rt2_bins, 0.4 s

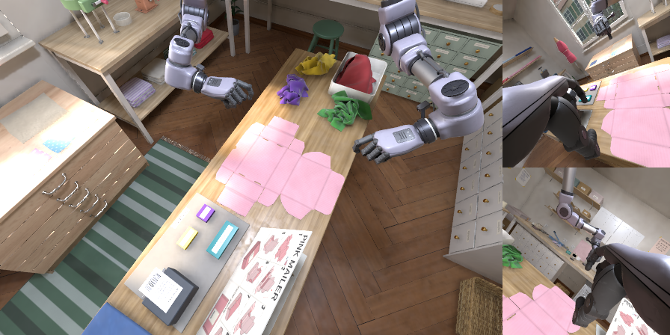R 328 -95 1114, 11 58 -81, 14 79 59, 33, tips 16 13 111, 24 79 112, 5 44 75, -11 40 66, -27 38 59. L 496 292 1094, 4 -24 -97, -17 95 -24, 33, tips 15 -13 111, 24 -79 112, 5 -44 74, -11 -41 66, -27 -38 59. Base. Camera 887 -11 1669, -49 -6 -87, -8 100 -2

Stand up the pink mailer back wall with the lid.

0 128 128 99 128 128 128 165 128 128 128 128 128 128 128 128 128 128 128 128 128 128 128 128 128 99 128 128 128 167 128 128 128 128 128 128 128 128 128 128 128 128 128 128 128 128 128 128
